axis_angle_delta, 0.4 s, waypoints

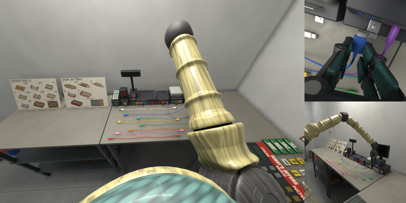R 646 -722 135, 5 -2 -100, -41 -91 0, 20. Base. Head -27 42. Camera 125 -39 763, 66 -34 -67, -46 -89 0

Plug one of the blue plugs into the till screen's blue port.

position: 1.3 -0.6 -0.1; rotation: 0.31 0.35 -0.88 0.1; gripper: 0.0
base: 0.0 0.0 0.0
